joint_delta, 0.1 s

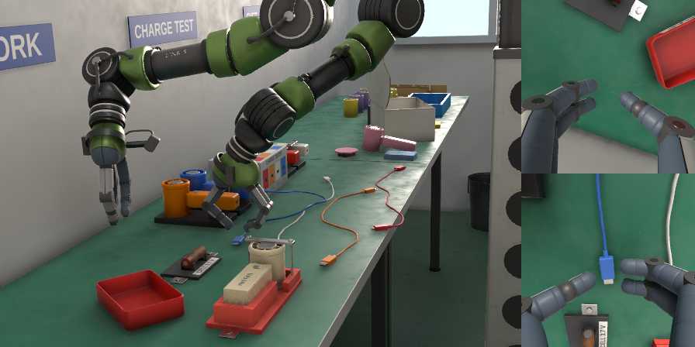R joints -54 12 55 -41 -46 -109, 397 124 827, 0 0 -100, -99 -12 0, 24, tips 0 -21 130, 12 20 130, -12 20 131. L joints 5 17 64 -38 -93 -73, 535 329 917, -1 -1 -100, -34 94 0, 24, tips 0 21 146, 12 -20 146, -12 -21 147. Torso joints 835. Base. Camera -116 1325 1263, 35 -90 -24, -94 -35 -5

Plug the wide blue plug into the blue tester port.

R500510469486516520501t500500500i500500500m500501500 L500500500500500500501t500499500i500500501m500500500 B500500500
